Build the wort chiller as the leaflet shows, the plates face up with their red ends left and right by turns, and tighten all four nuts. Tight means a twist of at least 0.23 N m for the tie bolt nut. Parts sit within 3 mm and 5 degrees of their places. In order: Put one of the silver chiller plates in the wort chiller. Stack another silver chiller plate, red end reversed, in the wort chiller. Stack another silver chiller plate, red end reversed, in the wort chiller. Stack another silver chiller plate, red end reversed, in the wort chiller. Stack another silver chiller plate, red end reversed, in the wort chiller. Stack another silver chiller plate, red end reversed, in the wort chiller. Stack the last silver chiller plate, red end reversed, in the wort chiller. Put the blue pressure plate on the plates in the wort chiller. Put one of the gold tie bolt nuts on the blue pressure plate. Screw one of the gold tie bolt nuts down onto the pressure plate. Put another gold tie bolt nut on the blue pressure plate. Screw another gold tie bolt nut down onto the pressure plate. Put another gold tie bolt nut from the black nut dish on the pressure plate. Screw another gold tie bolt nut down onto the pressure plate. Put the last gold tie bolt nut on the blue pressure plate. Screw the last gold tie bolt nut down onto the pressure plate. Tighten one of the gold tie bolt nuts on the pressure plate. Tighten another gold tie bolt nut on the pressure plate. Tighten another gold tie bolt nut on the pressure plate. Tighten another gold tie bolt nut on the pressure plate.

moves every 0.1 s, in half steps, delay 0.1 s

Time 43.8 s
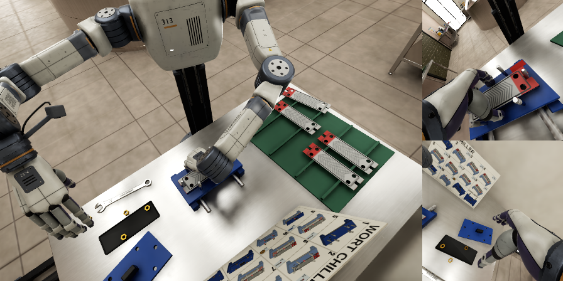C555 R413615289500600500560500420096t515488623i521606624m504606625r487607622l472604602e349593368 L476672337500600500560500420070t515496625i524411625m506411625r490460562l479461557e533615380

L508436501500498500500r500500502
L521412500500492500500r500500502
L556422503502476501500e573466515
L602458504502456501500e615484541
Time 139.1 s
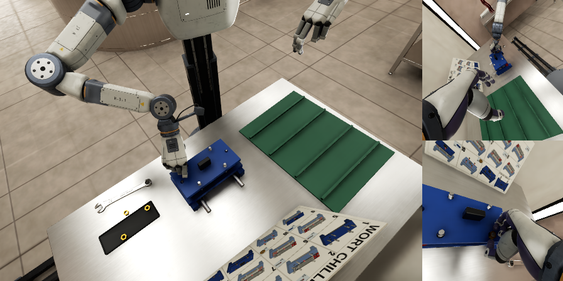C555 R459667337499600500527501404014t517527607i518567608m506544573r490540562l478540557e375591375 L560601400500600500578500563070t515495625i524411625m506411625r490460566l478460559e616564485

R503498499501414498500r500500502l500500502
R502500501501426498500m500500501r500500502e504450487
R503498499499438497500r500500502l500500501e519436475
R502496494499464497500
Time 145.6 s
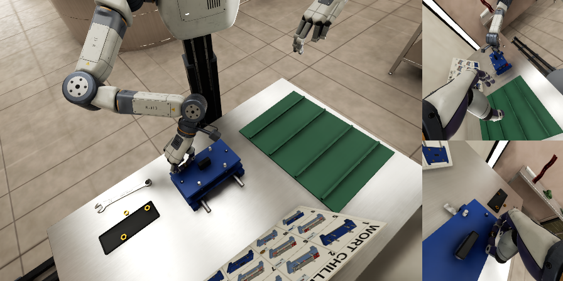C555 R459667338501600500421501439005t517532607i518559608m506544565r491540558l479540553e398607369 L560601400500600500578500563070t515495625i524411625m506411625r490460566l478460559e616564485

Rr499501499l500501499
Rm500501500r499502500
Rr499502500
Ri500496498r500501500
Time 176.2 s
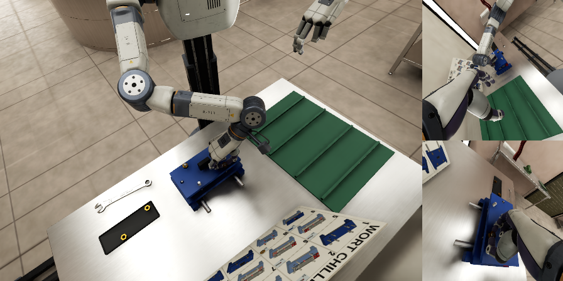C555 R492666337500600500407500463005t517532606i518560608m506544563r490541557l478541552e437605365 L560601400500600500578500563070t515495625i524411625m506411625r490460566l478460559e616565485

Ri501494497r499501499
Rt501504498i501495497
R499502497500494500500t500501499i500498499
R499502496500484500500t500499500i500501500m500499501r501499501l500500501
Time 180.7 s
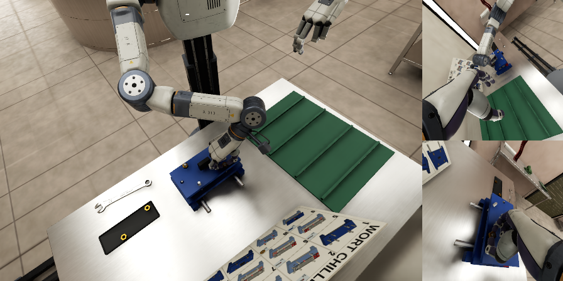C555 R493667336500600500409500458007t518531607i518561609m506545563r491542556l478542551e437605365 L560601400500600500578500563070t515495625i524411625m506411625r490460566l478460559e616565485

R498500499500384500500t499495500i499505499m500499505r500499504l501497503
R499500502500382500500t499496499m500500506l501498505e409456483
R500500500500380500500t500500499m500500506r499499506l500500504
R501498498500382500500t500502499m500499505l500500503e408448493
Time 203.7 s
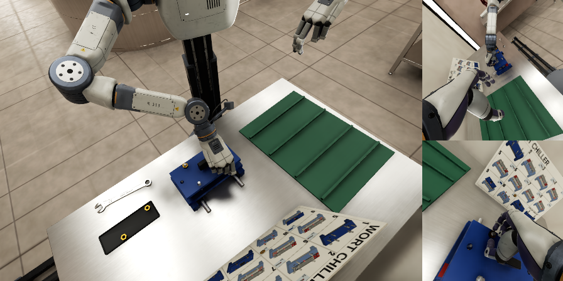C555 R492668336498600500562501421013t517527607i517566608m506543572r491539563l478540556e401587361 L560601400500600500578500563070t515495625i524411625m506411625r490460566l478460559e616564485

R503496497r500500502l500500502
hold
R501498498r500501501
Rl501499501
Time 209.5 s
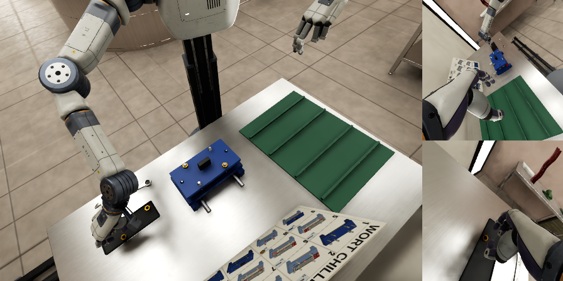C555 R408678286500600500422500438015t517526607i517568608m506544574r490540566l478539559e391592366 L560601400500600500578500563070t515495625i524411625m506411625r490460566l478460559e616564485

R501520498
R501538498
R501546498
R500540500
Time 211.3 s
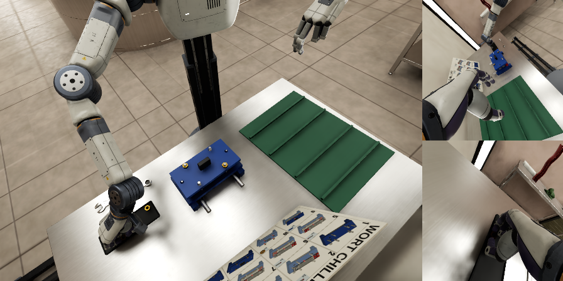C555 R408688285500600500422500438008t517530607i518562608m506544574r490540566l478539559e396598366 L560601400500600500578500563070t515495625i524411625m506411625r490460566l478460559e616564485

Rt500502498i500498498m500500497r500501498l501501498
Ri500499499r500500497
Rt500503499i500497499m500500497r500500497l501501497
R500492500i500497500m500500497r500500497
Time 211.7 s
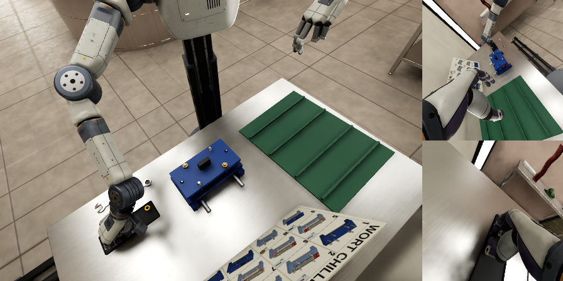C555 R408689285500600500421500438006t518531605i518561606m506544571r490540564l479540557e396598366 L560601400500600500578500563070t515495625i524411625m506411625r490460566l478460559e616564485

R500482500m500500497r500500497l500500498
R500466500t500502500i500496499m500500497r500500497l500500498
R504454501500494500500i501495499m500500497r500500497l500500498
R520440511500468500500t500503499m500500497r500501498l500501498e450454505
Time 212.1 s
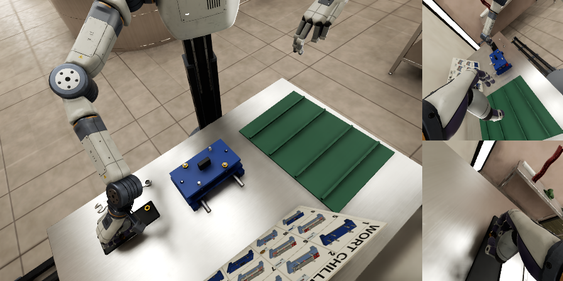C555 R409684285500600500422500438006t518532606i518561608m507544568r490540560l479540554e394596366 L560601400500600500578500563070t515495625i524411625m506411625r490460566l478460559e616564485

R539436521500438500500
R555440532500412500500
R564450537501400498500m500501499r500501499l500500499
R567456539501394498500e443460528
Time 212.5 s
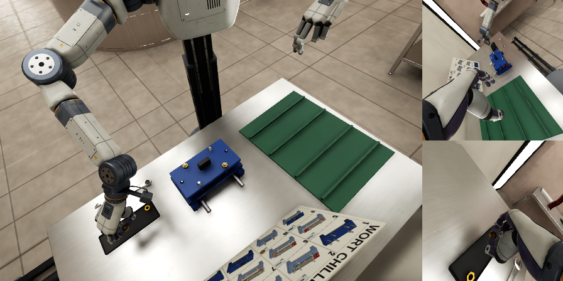C555 R417672290500600500458500409005t518532606i518560608m507544565r490541559l478541553e382587369 L560601400500600500578500563070t515495625i524411625m506411625r490460566l478460559e616564485

R568458537500396500500e457458522
R561460532500404500500
R556464529501414498500e485462506
R550468527501422498500e496462499
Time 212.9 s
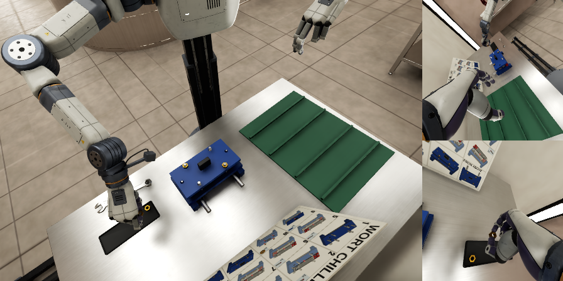C555 R430664297499600500526500404006t518532606i518560608m507545564r490542558l478541552e372579374 L560601400500600500578500563070t515495625i524411625m506411625r490460566l478460559e616564485

R545474523501428498500
R541480522501434498500
R544480521501434498500e505516497
R547486524500428500500e509548499
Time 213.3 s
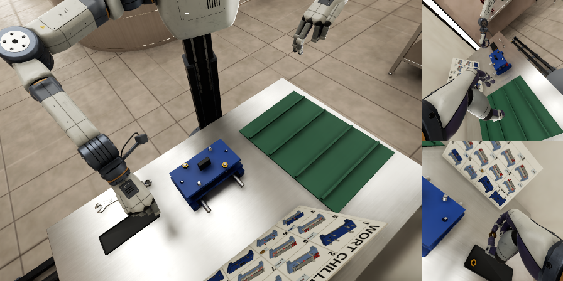C555 R439658302500600500569500428006t518532606i518560608m507545564r490542558l478541552e372574373 L560601400500600500578500563070t515495625i524411625m506411625r490460566l478460559e616564485

R550492527500422500500e518560495
R553496530500414500500
R561498532500404500500t500502499i501495497r500501499
R567500534500398500500
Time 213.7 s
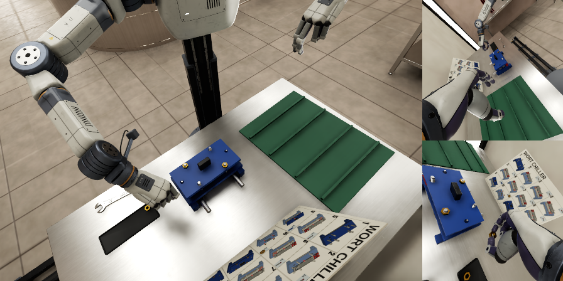C555 R450657308499600500597501476006t518532606i518560608m507545564r490542558l478541552e376583372 L559601400500600500578500563070t515495625i524411625m506411625r490460566l478460559e616564485

R569502535500394500500
R568500537500394500500e610514452
R568500537500394500500e622504455
R561500532500404500500e621502464
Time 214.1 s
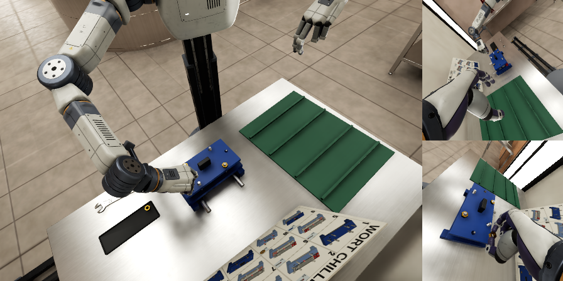C555 R464657315500600500588500548006t518532606i518560608m507545564r490542557l478541552e394589364 L560602400500600500578500563070t515495625i524411625m506411625r490460566l478460559e616564485

R548508526501424503500e604504479
R530510516499450502500
R512508508499476502500
hold
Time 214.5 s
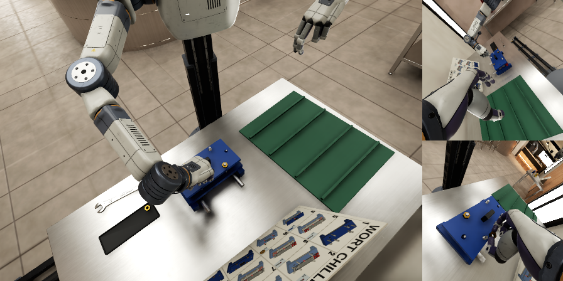C555 R473658320500600500556500583006t518532606i518560608m507545564r490542557l478541552e414590359 L560602400500600500578500563070t515495625i524411625m506411625r490460566l478460559e616565485

hold
R500500500
R503502499
R503510499500506500500
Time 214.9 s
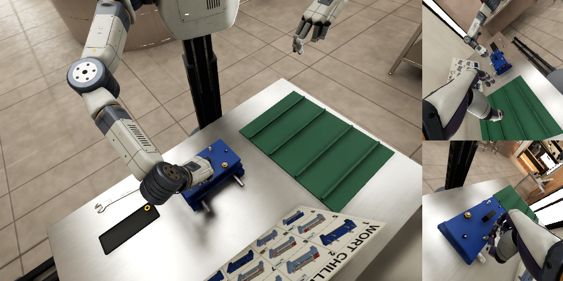C555 R472658320500600500555500583006t518532606i518560608m507545564r490542557l478541552e415590359 L560601400500600500578500563070t515495625i524411625m506411625r490460566l478460559e616564485

R501522498500512500500
R498528499500516500500
R498528499500514500500
R498522499500508500500
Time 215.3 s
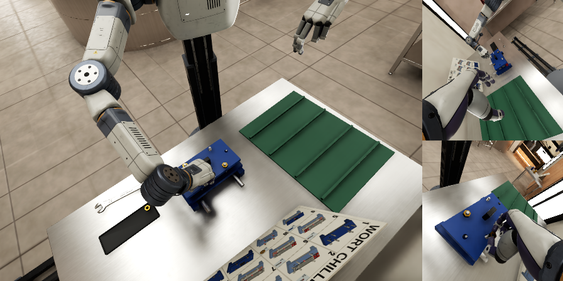C555 R473662320500600500562500579006t518532606i518560608m507545564r490542557l478541552e414592359 L560601400500600500578500563070t515495625i524411625m506411625r490460566l478460559e616565485

R500516500
R502508501
hold
hold
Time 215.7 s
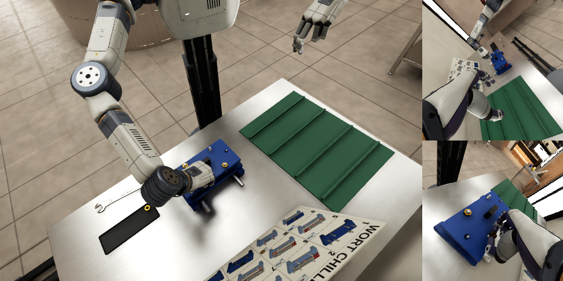C555 R473665320500600500564500577006t518532606i519560608m507545564r490542557l478541552e414593360 L560601400500600500578500563070t515495625i524411625m506411625r490460566l478460559e616564485

hold
hold
hold
hold
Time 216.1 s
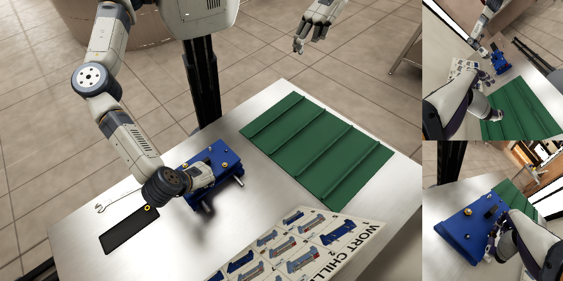C555 R473665320500600500564500577006t518532606i519560608m507545564r490542557l478541552e414594360 L560601400500600500578500563070t515495625i524411625m506411625r490460566l478460559e616565485

R499498497
hold
hold
R498502499
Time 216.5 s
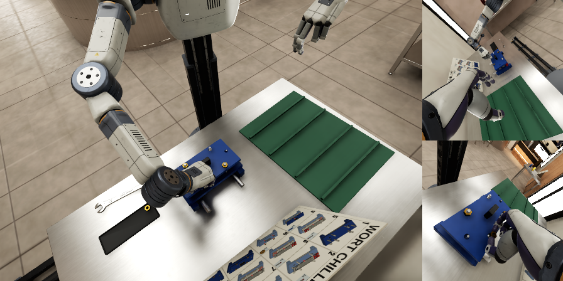C555 R473665320500600500564500577006t518532606i518560608m507545564r490542557l478541552e414594360 L560601400500600500578500563070t515495625i524411625m506411625r490460566l478460559e616565485

R498506499
R498508499
R499510497
R499506497500506500500
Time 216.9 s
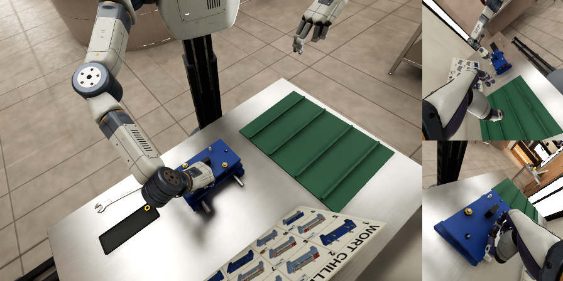C555 R472666320500600500564500577006t518532606i518560608m507545564r490542557l478541552e415594360 L560601400500600500578500563070t515495625i524411625m506411625r490460566l478460559e616564485

R498504499500518500500
R497502497500552500500e435496513
R495502496500588500500
R495500496498608499500e386488528
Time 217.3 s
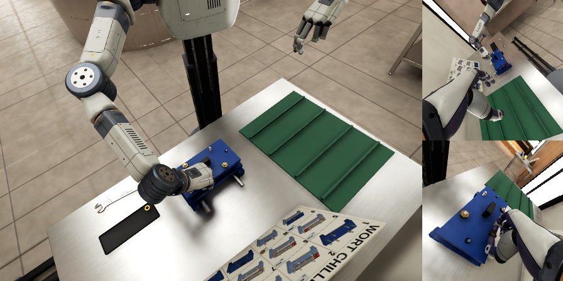C555 R473667320499600500580501560006t518532606i519561608m507545564r490542557l478541552e409594361 L560601400500600500578500563070t515495625i524411625m506411625r490460566l478460559e616564485

R495500496499610497500
R497500497499596497500e424470521
R497500497501578498500e453456508
R497500497501568498500
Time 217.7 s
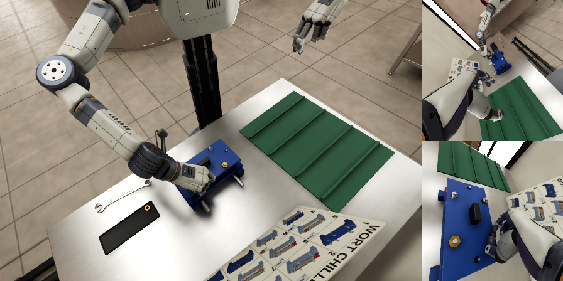C555 R472667320499600500600501494006t518532606i519561608m507545564r490542557l478541552e390591366 L560601400500600500578500563070t515495625i524411625m506411625r490460566l478460559e616564485

R496500499501564498500
R496500501501558498500e484480503
R496500501500554500500e484508510
R497502501500554500500e484538518
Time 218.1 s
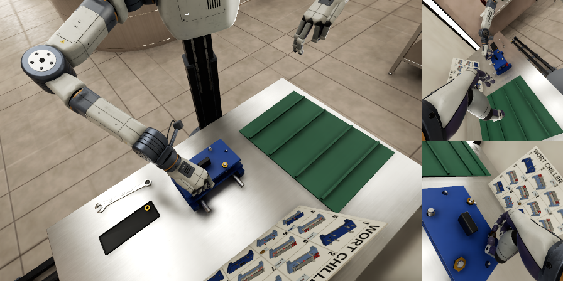C555 R472667320500600501588501453006t518532606i519561608m507545564r490542557l478541552e386583366 L560602400500600500578500563070t515495625i524411625m506411625r490460566l478460559e616565485

R497502501500562500500e486560525
R497502501500578500500e495584530
R496500499498584499500
R496500499498558499500
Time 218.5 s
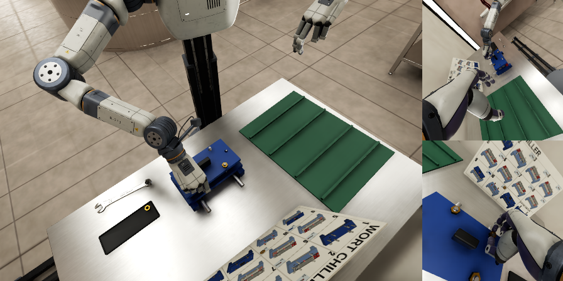C555 R472667320500600501557501418006t518532606i519561608m507545564r490542557l478541552e384594370 L560602400500600500578500563070t515495625i524411625m506411625r490460566l478460559e616564485

hold
hold
R498500499500500500500
hold
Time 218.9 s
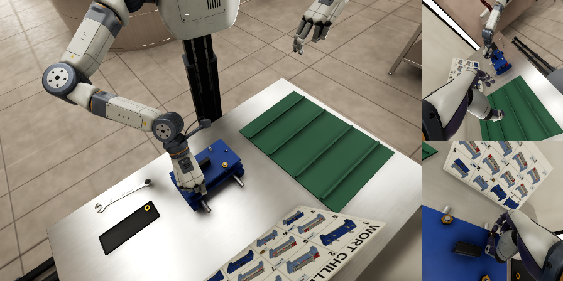C555 R471667320500600500541500409006t518532607i519560608m507545564r490542557l478541552e385599372 L560601400500600500578500563070t515495625i524411625m506411625r490460566l478460559e616565485

Rt499502499
R500500500500496500500t499501500i500498499
R500498500500490500500t500499500i500501500
R500498500502470501500t500498500i500503500
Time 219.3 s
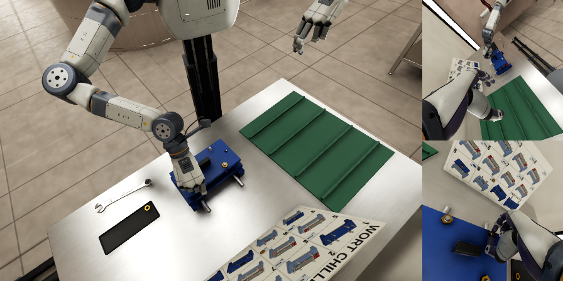C555 R472666320500600499542499409006t518532607i518560608m507545564r490542557l478541552e385599372 L560601400500600500578500563070t515495625i524411625m506411625r490460566l478460559e616565485

R500500500502444501500t500495501i500504500e487466494
R500500500502426501500t500495500i500504500
R500500500500424500500t499498499i499504500m500499502r500499502l500500502
R503500499501430498500m500499505
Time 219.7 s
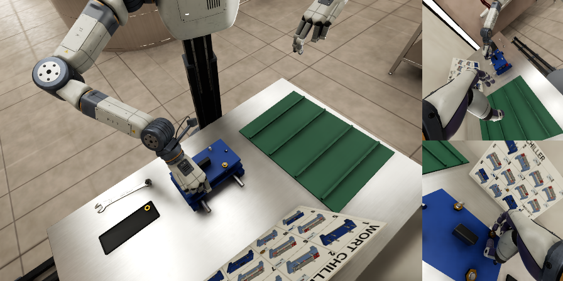C555 R471667320499600501574501433014t518526607i518565608m507545564r490542557l478541552e383594371 L560601400500600500578500563070t515495625i524411625m506411625r490460566l478460559e616564485

R503500499501436498500m500499507r500498506l501498505
R503498499500436500500m500500506r500499505
R503498499500430500500m500500504l500500503
R502500501501424498500m500500503r500500502l500500502e537546497
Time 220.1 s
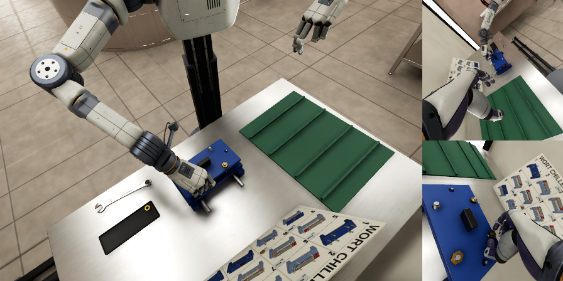C555 R472666319499600500596501473013t517527606i518567608m507543572r490540563l479539557e385591368 L560601400500600500578500563070t515495625i524411625m506411625r490460566l478460559e616564485

R504500501501418498500r500500502l500500502e551562500
R501502503500406500500r500500502
R501502503500392500500
R504500501500382500500
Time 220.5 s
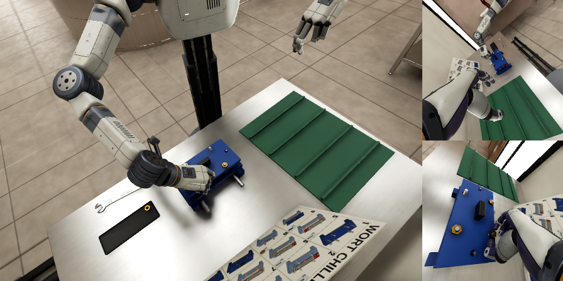C555 R472666320500600500595500533013t517527606i517567608m507543574r490540565l478539559e395600367 L559601400500600500578500563070t515495625i524411625m506411625r490460566l478460559e616564485

R504498501500384500500
R502498501499424502500
R500498500499468502500
hold
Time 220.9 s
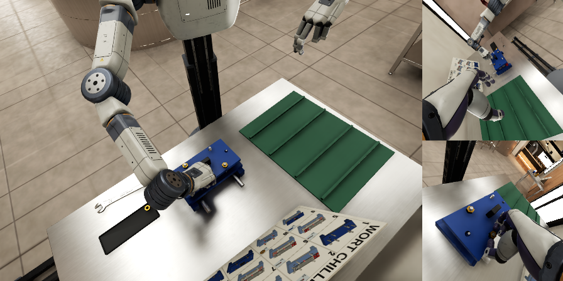C555 R473666320501600500556499583013t517527606i517567608m507543574r490540566l478539559e417599361 L560602400500600500578500563070t515495625i524411625m506411625r490460566l478460559e616564485

hold
hold
hold
hold
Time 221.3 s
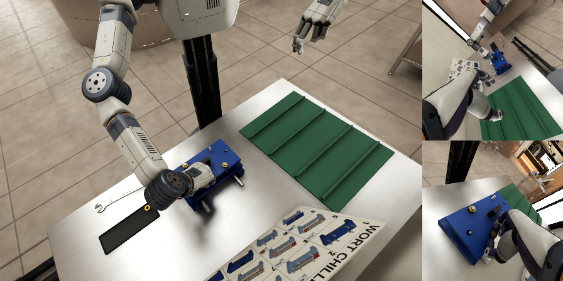C555 R472666320501600500555500584013t517527606i517567608m507543574r490540566l478539559e418599361 L559601400500600500578500563070t515495625i524411625m506411625r490460566l478460559e616564485

R502502501499500502500
R502502501
hold
hold
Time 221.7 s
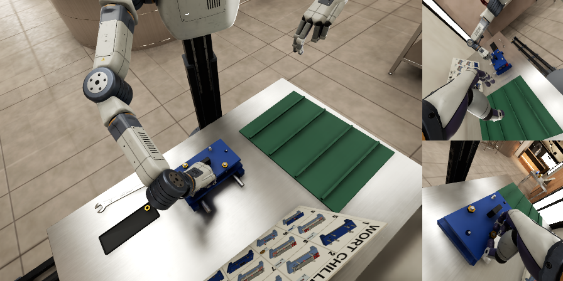C555 R473667320500600500555500584013t517527606i517567608m507543574r490540566l478539559e419599361 L560601400500600500578500563070t515495625i524411625m506411625r490460566l478460559e616564485

hold
Rt500505500i500495500
R500500500500502500500
R500500500500506500500i501495500
R498500499500516500500t500502500i501496500
R498500499500554500500i500499500e434504510
